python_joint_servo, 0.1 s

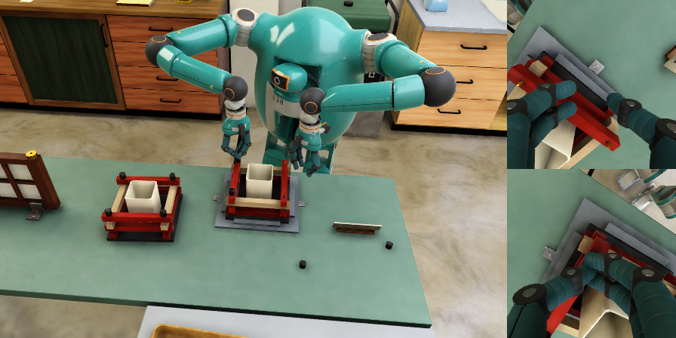R joints 87 50 -75 116 87 -85 -59, 373 -92 133, 1 0 -100, -80 59 -1, 0, tips 0 -4 143, 12 1 144, -12 1 145. L joints 97 60 -88 122 -86 75 140, 360 132 148, 0 -1 -100, 51 86 -1, 29, tips 0 24 145, 12 -23 147, -12 -23 147. Torso joints 486. Base. Camera 1280 377 945, -69 -31 -65, -42 91 1
right.servo_j([1.511, 0.872, -1.317, 2.031, 1.527, -1.479, -1.034])
right.gripper.move(0.000)
right.move_thumb(0.000, -0.004, 0.143)
right.move_index(0.012, 0.001, 0.144)
right.move_middle(-0.012, 0.001, 0.145)
left.servo_j([1.691, 1.042, -1.528, 2.128, -1.496, 1.307, 2.451])
left.gripper.move(0.029)
left.move_thumb(0.000, 0.024, 0.145)
left.move_index(0.012, -0.023, 0.147)
left.move_middle(-0.012, -0.023, 0.147)
torso.move(0.486)
base.move(0.000, 0.000, 0.000)

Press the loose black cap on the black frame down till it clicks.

right.servo_j([1.489, 0.861, -1.336, 2.021, 1.497, -1.460, -1.036])
right.move_thumb(0.000, -0.001, 0.143)
right.move_index(0.012, 0.000, 0.145)
left.servo_j([1.699, 1.047, -1.523, 2.128, -1.493, 1.311, 2.448])
torso.move(0.484)
